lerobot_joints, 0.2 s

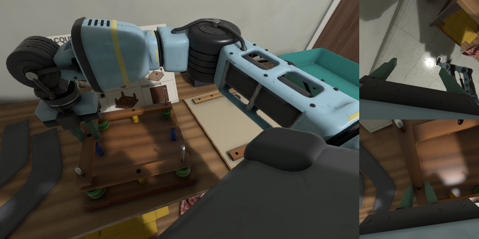R joints 125 13 -92 79 -86 90 91, 553 -30 117, 0 0 -100, -41 -91 0, 28. L joints -17 72 70 118 89 -115 12, 303 547 156, 0 0 -100, 0 -100 0, 110. Torso joints 366. Base. Head -39 47. Camera 191 -50 466, 53 -43 -73, -63 -78 0
{"right_j1.pos": 124.6, "right_j2.pos": 13.1, "right_j3.pos": -91.7, "right_j4.pos": 79.4, "right_j5.pos": -85.5, "right_j6.pos": 90.3, "right_j7.pos": 90.6, "right_grip.pos": 25, "left_j1.pos": -16.8, "left_j2.pos": 72.1, "left_j3.pos": 69.7, "left_j4.pos": 118.0, "left_j5.pos": 88.9, "left_j6.pos": -114.5, "left_j7.pos": 12.3, "left_grip.pos": 100, "t1.pos": 365.5, "forward.pos": 0.0, "left.pos": 0.0, "turn_left.pos": 0.0, "pan.pos": -38.9, "tilt.pos": 46.9}

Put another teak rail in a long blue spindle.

{"right_j1.pos": 123.3, "right_j2.pos": 13.2, "right_j3.pos": -92.4, "right_j4.pos": 79.7, "right_j5.pos": -86.8, "right_j6.pos": 88.9, "right_j7.pos": 90.8, "right_grip.pos": 0, "left_j1.pos": -16.8, "left_j2.pos": 72.1, "left_j3.pos": 69.7, "left_j4.pos": 118.0, "left_j5.pos": 88.9, "left_j6.pos": -114.5, "left_j7.pos": 12.3, "left_grip.pos": 100, "t1.pos": 365.6, "forward.pos": -0.1, "left.pos": -0.1, "turn_left.pos": 0.0, "pan.pos": -38.9, "tilt.pos": 46.9}
